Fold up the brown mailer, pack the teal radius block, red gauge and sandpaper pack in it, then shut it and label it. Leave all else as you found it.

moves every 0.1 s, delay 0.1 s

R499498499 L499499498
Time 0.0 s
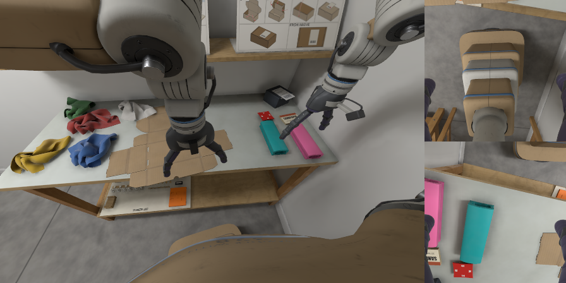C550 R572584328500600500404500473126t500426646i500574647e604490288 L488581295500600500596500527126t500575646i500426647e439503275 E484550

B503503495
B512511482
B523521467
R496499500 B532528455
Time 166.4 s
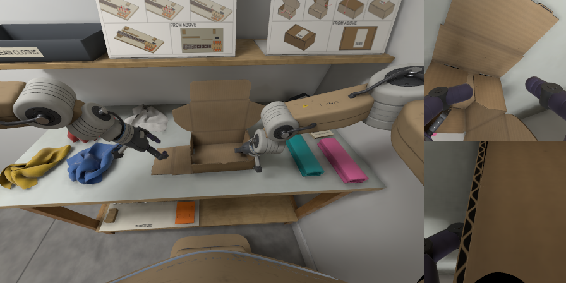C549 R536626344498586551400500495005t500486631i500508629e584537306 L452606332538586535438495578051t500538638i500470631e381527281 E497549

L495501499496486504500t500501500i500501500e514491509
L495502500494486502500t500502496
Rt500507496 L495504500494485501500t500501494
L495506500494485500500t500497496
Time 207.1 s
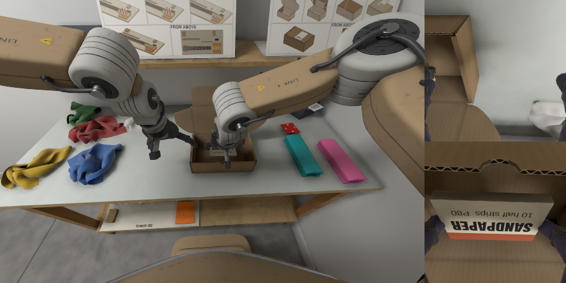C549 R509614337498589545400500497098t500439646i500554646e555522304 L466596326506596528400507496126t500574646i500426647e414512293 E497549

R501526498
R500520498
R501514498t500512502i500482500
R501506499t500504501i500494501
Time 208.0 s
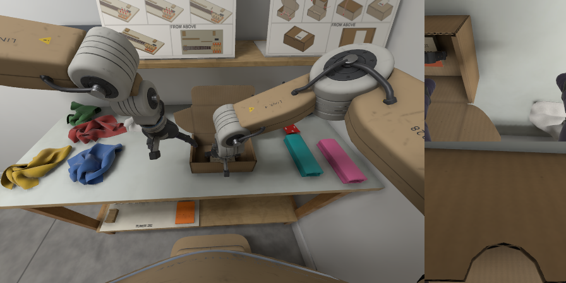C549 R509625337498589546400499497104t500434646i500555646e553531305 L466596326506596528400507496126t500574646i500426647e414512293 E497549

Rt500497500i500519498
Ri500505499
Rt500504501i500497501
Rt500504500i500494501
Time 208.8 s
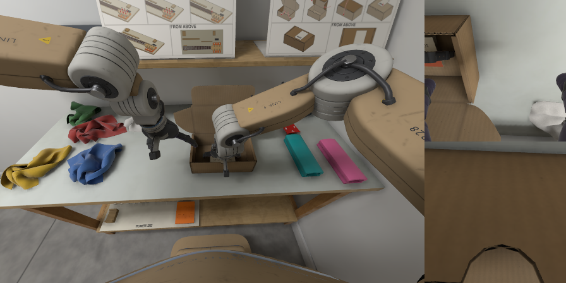C549 R509625337499589546400500497125t500429645i500571646e552531305 L466596326506596528400507496126t500574646i500426647e414512293 E497549

R501495498
R501476497
R502455496t500499500
R507446496
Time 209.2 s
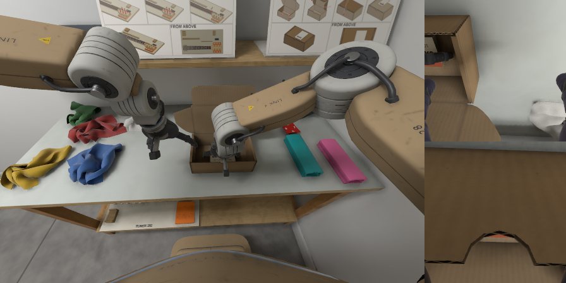C549 R509622337499589546400500497123t500431646i500571646e553528304 L466596326506596528400507496126t500574646i500426647e414512293 E497549

R515447497t500504500i500493500e521463493
R532463501500499500500t500512500i500487500e535472495
R547478505500498500500i500488500
R556490508500498500500t500508500i500488500
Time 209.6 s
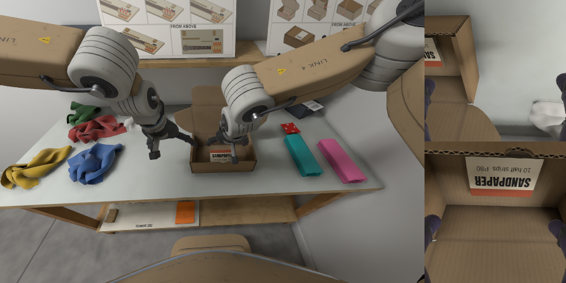C549 R515602336498589546400500497111t500436646i500563647e562514302 L466596326506596528400507496126t500574646i500426647e414512293 E497549

R556495508500498500500t500505500i500495500
R557496508t500504500i500495500
R556496508500498499500t500505500i500496500e555502485
R555498510500498499500t500498500i500492500e552504482
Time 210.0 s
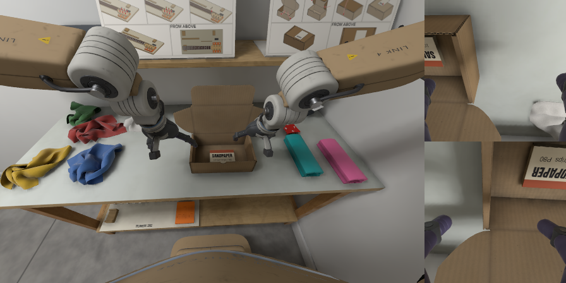C549 R538600340496589546400499494092t500445646i500554647e587513300 L466596326506596528400507496126t500574646i500426647e413512293 E497549

R554499513500498500500t500501500i500498500e548509480
R553501518i500497500
R552503521500498500500t500503500i500502500
R549504522500498499500
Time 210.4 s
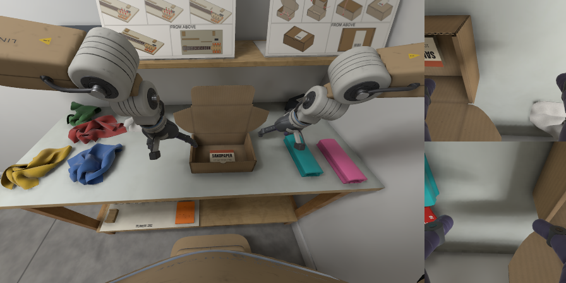C549 R561600346495589546400499491085t500447646i500549647e608516291 L466596326506596528400507496126t500574646i500426647e413512293 E497549

R549504523500498499500
R550504524501498499500
R549504523501498500500
R550504524501498500500
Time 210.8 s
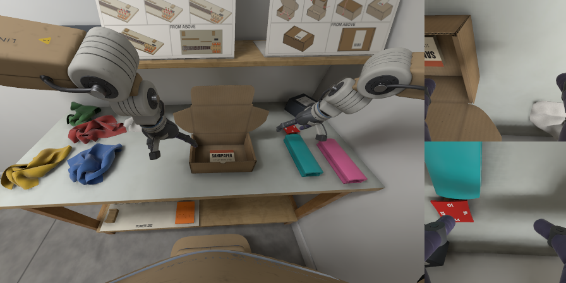C549 R582603356494589545401499488085t500448646i500550647e618522284 L465596326506596528400507496126t500574646i500426647e413512293 E497549

R546503522501498500500
R529502513
R509499504
hold
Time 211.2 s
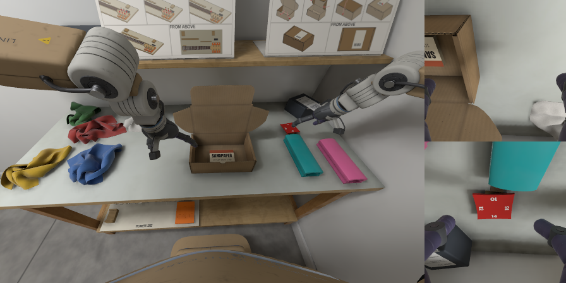C549 R600605365492589545401499485085t500448646i500550647e621526282 L465596326506596528400507496126t500574646i500426647e413512293 E497549

hold
hold
hold
hold
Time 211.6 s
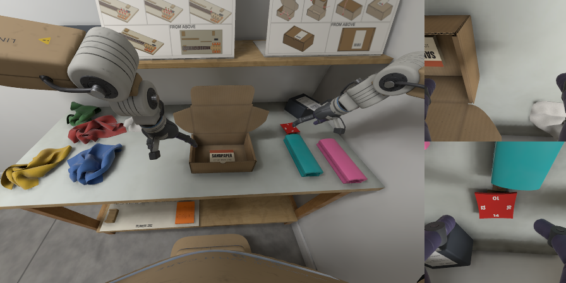C549 R600605365492589545401499485085t500448646i500550647e621526283 L465596326506596528400507496126t500574646i500426647e413512293 E497549

R497498498
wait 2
R499498499
hold
R499502503500499499500
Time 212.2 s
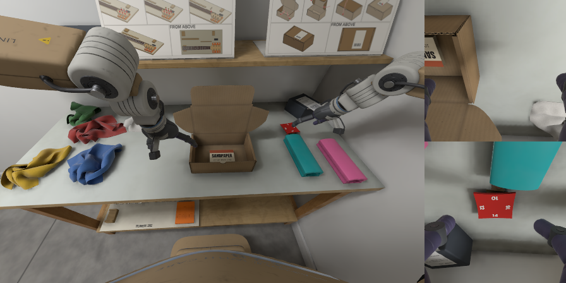C549 R599605365493589545401499485085t500448646i500550647e621526283 L465596326506596528400507496126t500574646i500426647e413512293 E497549

R498511509500498499500
R498517514500497500500
R498519516500496500500
R499514512
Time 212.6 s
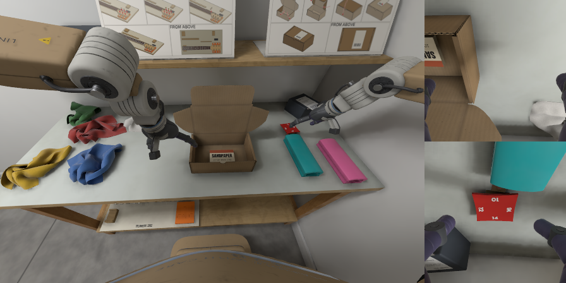C549 R599609368492589545402500483085t500448646i500550647e618528286 L465596326506596528400507496126t500574646i500426647e413512293 E497549

R499506505501499500500
hold
hold
hold
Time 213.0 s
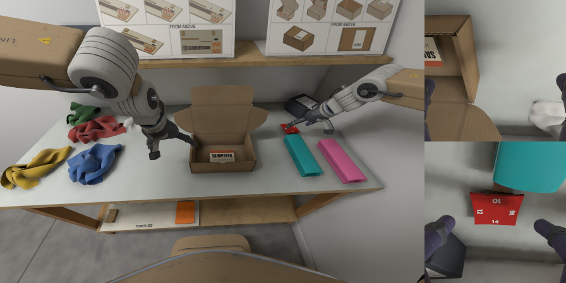C549 R599613372490589545402500480085t500448646i500550647e616531289 L465596326506596528400507496126t500574646i500426647e413512293 E497549

hold
R497508507
R495518515
R495521516
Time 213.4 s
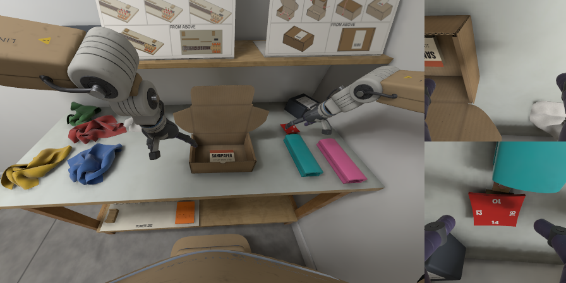C549 R598616374490589545402499480085t500448646i500550647e615532290 L465596326506596528400507496126t500574646i500426647e413512293 E497549

R496518511
R498514506
R498509503
R499504501
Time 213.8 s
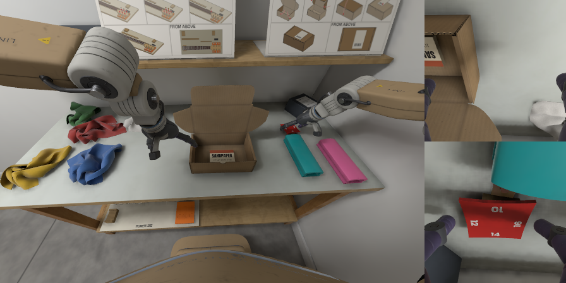C549 R597624379490589545402499480085t500448646i500550647e608538295 L465596326506596528400507496126t500574646i500426647e413512293 E497549

hold
hold
Rt500505500i500495500
hold
Ri500495500
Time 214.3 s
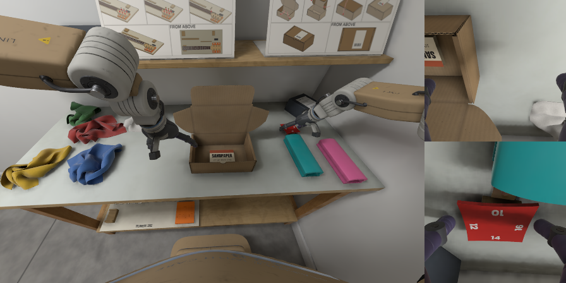C549 R597625379490589545402500480083t500450646i500549647e607540296 L465596326506596528400507496126t500574646i500426647e413512293 E497549

Rt500502500i500495500
Ri500495500
Rt500502500i500495500
Rt500503500i500495500
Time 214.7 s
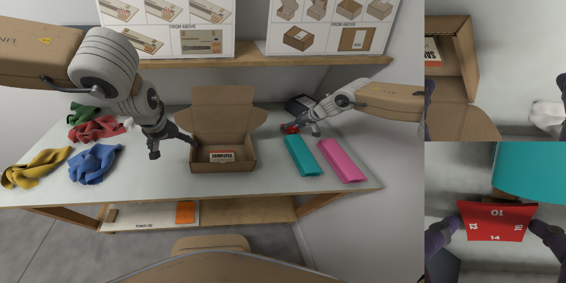C549 R597625380490589545402500480073t500454646i500543647e607540296 L465596326506596528400507496126t500574646i500426647e413512293 E497549

Rt500503500i500495500
Rt500504500i500495500
Rt500501500i500498500
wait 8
R501478491
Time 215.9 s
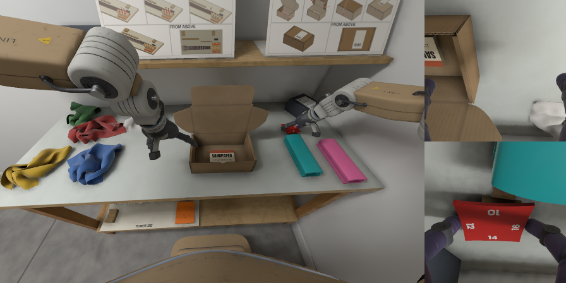C549 R597625380490589545402500480068t500455646i500540647e607540296 L465596326506596528400507496126t500574646i500426647e413512293 E497549

R501459484
R493456475500501500500
R482465468
R471477466499503500500e511482487
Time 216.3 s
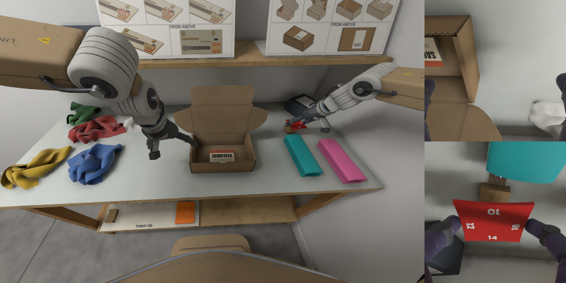C549 R596611373491588546402500481068t500455646i500540647e614532290 L465596326506596528400507496126t500574646i500426647e413512293 E497549

R462484466499504500500
R458489466499504500500
R457490466499504500500t500502500i500497500
R458491467499504500500
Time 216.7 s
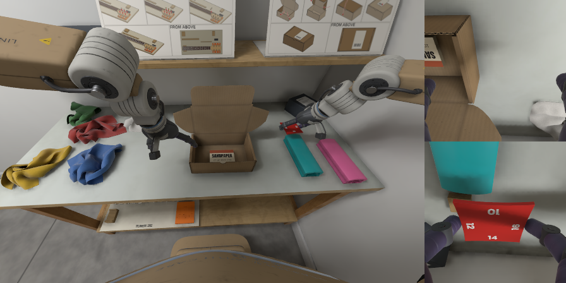C549 R582606359494589546401500486068t500455646i500540647e618526286 L465596326506596528400507496126t500574646i500426647e413512293 E497549

R457490467499504500500e483488511
R458490467499504500500e479486513
R458491467499504500500e474485515
R456491468499504500500e466485518
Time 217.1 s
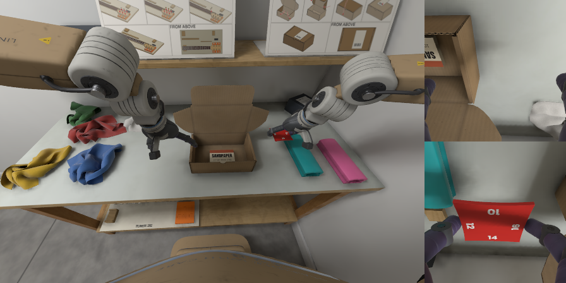C549 R564602346496589546400500492067t500455646i500539647e612521289 L465596326506596528400507496126t500574646i500426647e413512293 E497549

R455492471499504500500e460485519
R451494479e452488520
R449496488e447490518
R448499494e444488513
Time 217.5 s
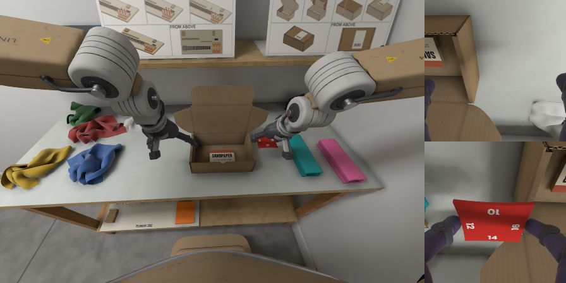C549 R546600336498589546400500497067t500455646i500539647e596515297 L466596326506596528400507496126t500574646i500426647e413512293 E497549

R448499499e444491509
R448500501e447499507
R447499501e448505505
R449499500e451505501
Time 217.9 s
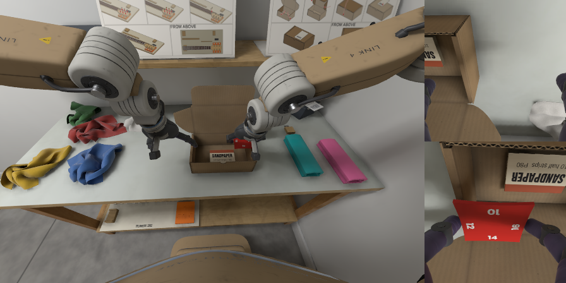C549 R524600337499589545400500497067t500455646i500539647e573511301 L466596326506596528400507496126t500574646i500426647e414512293 E497549

R453500500
R470499500
hold
hold
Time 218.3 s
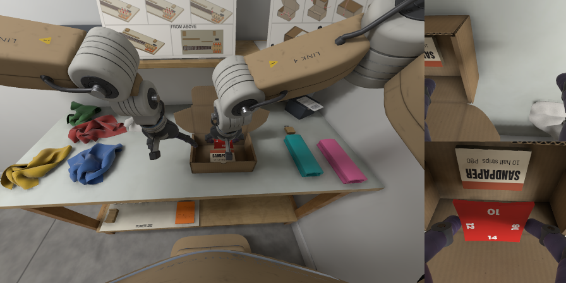C549 R508600337499589545400500497067t500455646i500539647e556513301 L466596326506596528400507496126t500574646i500426647e414512293 E497549

R502499499
hold
hold
R501499499
R502499500
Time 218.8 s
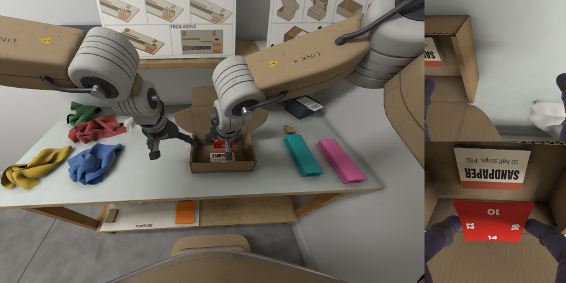C549 R508600337498589546400500497067t500455646i500539647e556513301 L466596326506596528400507496126t500574646i500426647e414512293 E497549

hold
R501499499500501500500
hold
hold
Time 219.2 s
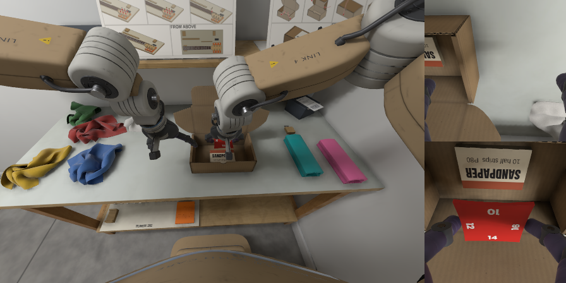C549 R509601337498589546400500497067t500455646i500539647e556513301 L466596326506596528400507496126t500574646i500426647e414512293 E497549

R501512499
R501526499
R501532499
R500531499
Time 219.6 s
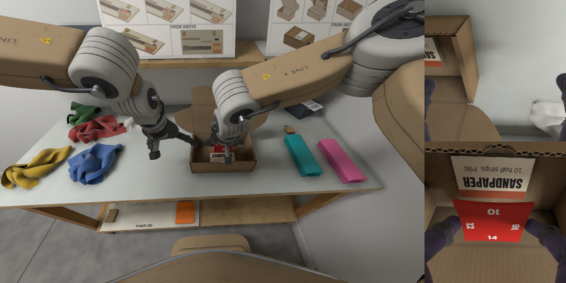C549 R509608337499589545400500497067t500455646i500539647e555517302 L466596326506596528400507496126t500574646i500426647e414512293 E497549

R500529498
R501526498
R501519499
R501512499t500501500i500498500
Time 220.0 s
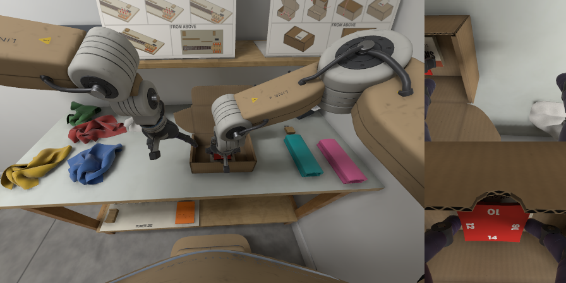C549 R509620337499589545400500497067t500455646i500539647e553526304 L466596326506596528400507496126t500574646i500426647e414512293 E497549

R501506498i500499500
Rt500499500i500501500
Rt500497500i500504500
Rt500494500i500506500
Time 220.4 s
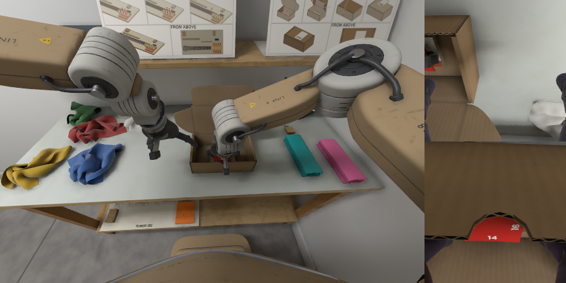C549 R509622337498589546400500497068t500455646i500539646e553529305 L466596326506596528400507496126t500574646i500426647e414512293 E497549

Rt500490500i500513500
Rt500490500i500515500
Rt500491499i500514500
Rt500500499i500513500
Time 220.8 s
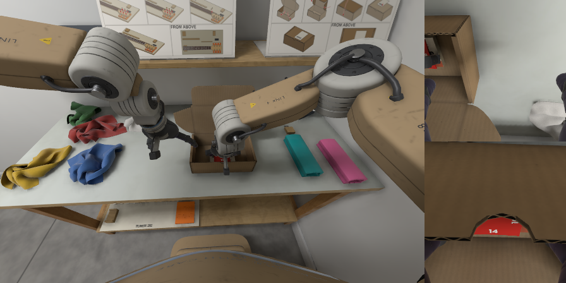C549 R509622337498589546400499497086t500445646i500548646e553529305 L466596326506596528400507496126t500574646i500426647e414512293 E497549

Rt500504500i500503500
Rt500506500i500496500
Rt500505500
Rt500504500i500496500
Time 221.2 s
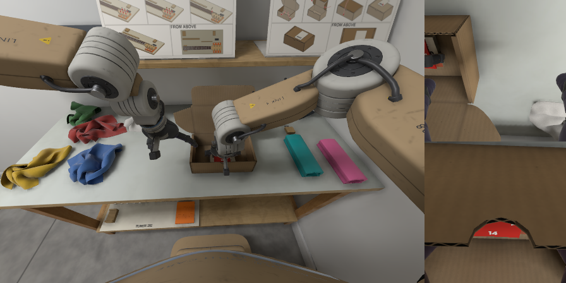C549 R509623337499589546400500497089t500448646i500553646e553529305 L466596326506596528400507496126t500574646i500426647e414512293 E497549

hold
Rt500499500i500498500
R500495499i500497500e500495499
R501476497t500500501i500497500e502482497
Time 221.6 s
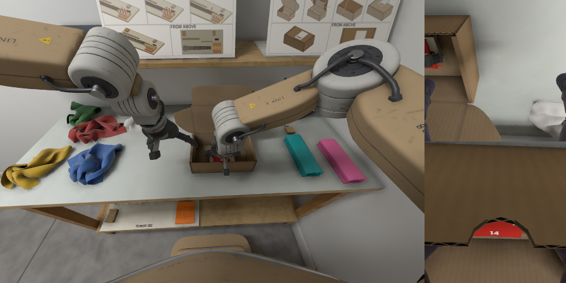C549 R509623337499589546400500497085t500449646i500551646e553529305 L466596326506596528400507496126t500574646i500426647e414512293 E497549

R503456494e508469495
R511449492t500499500i500500501e518465494
R522455492t500496500i500504501e527468494
R538471493498500500500t500495500i500507500e540479497
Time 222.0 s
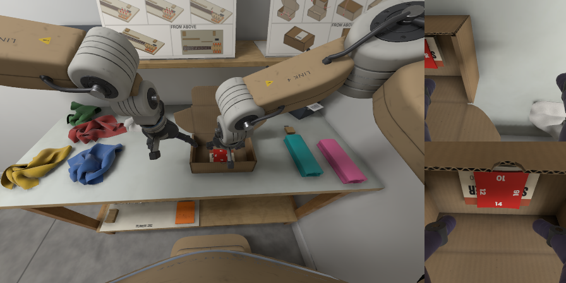C549 R511606335498589546400499497084t500449646i500549647e556518303 L466596326506596528400507496126t500574646i500426647e414511293 E497549

R551486494497500500500t500496500e551489498
R556497495496500499500e554497497
R557499495496500499500e556500493
R556500494497500499500e556501489
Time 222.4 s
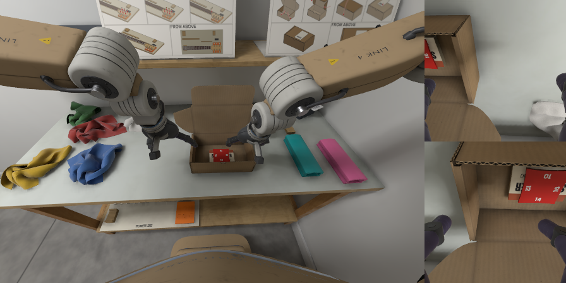C549 R531601333498591542400499497094t500444646i500555647e576512301 L466596326506596528400507496126t500574646i500426647e413512293 E497549

R556500493497500500500
R555500494497500500500
R555500494496500499500
R554500495497500499500
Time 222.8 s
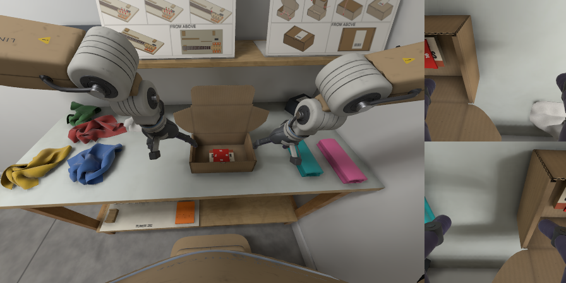C549 R554602331497592539400499496095t500444646i500555647e600513295 L466596326506596528400507496126t500574646i500426647e413512293 E497549

R555499494497500499500
R555499494497500499500e542512466
R555500494497500499500e538513464
R555500495497500499500e532514465
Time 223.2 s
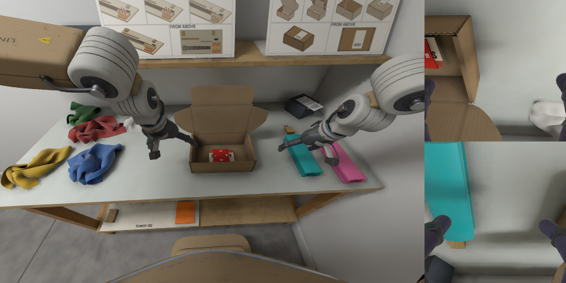C549 R578602329498594535400499496095t500444646i500555647e620518281 L465596326506596528400507496126t500574646i500426647e413512293 E497549

R551500495497500499500e526514468
R531499496e514508481
R511498498
R500498499500500499500
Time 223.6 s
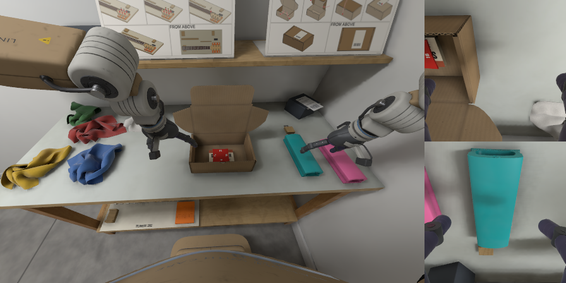C549 R594603327498595531400499496095t500444646i500555647e631524268 L465596326506596528400507496126t500574646i500426647e413512293 E497549

R498498499
R499500500
R499507505
R500515510500499500500
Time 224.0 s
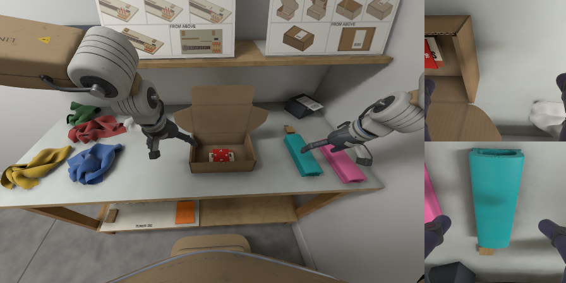C549 R595603328498595531400500496095t500444646i500555647e631524268 L465596326506596528400507496126t500574646i500426647e413512293 E497549

R500520513
R500519512501499500500e495511512
R499511507501499500500e498510507
R500503501
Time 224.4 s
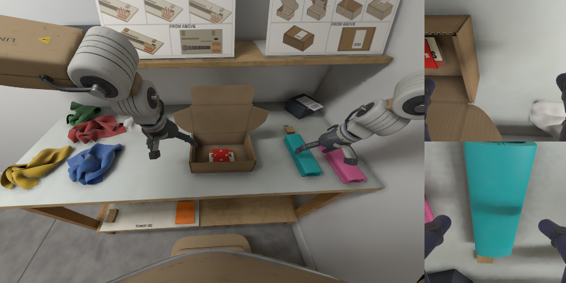C549 R595612333498595531400500494095t500444646i500555647e629526272 L465596326506596528400507496126t500574646i500426647e413512293 E497549

hold
hold
R499498499
hold
R498497499
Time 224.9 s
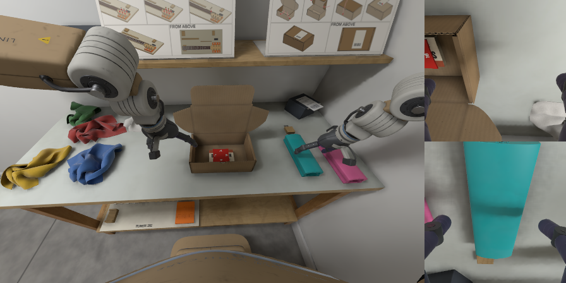C549 R595612333498595531400499494095t500444646i500555647e629528272 L465596326506596528400507496126t500574646i500426647e413512293 E497549

R497497499
hold
hold
hold
R499510506
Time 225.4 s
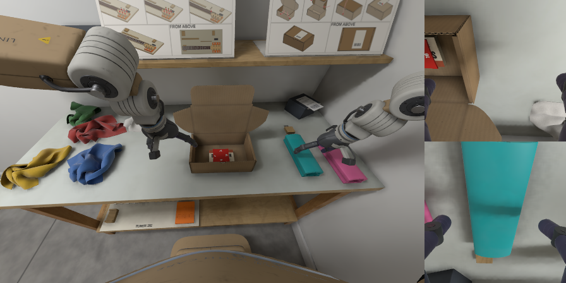C549 R595612333498595531400500494095t500444646i500555647e629528273 L465596326506596528400507496126t500574646i500426647e413512293 E497549

R498520513
R498522513
R499519508
R499514504
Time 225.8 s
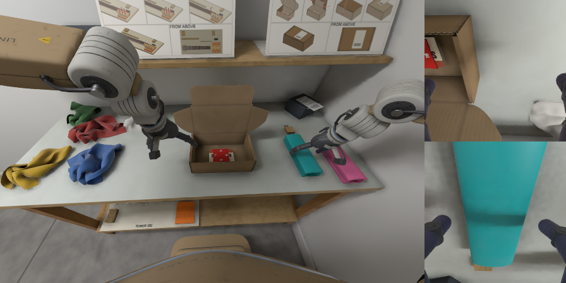C549 R594619337498595531400499494095t500444646i500555647e627530277 L465596326506596528400507496126t500574646i500426647e413512293 E497549

R499509502
R499504501
hold
hold
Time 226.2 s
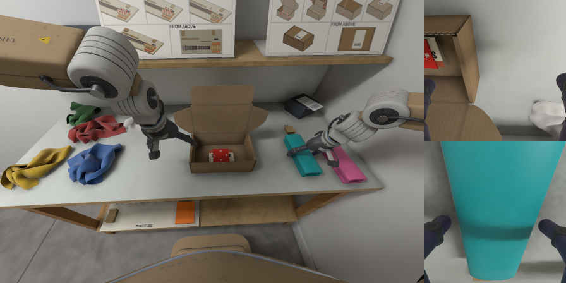C549 R594624339498595531400499494095t500444646i500555647e626533279 L465596326506596528400507496126t500574646i500426647e413512293 E497549

Rt500507500i500495500
hold
Ri500495500
Rt500501500i500495500
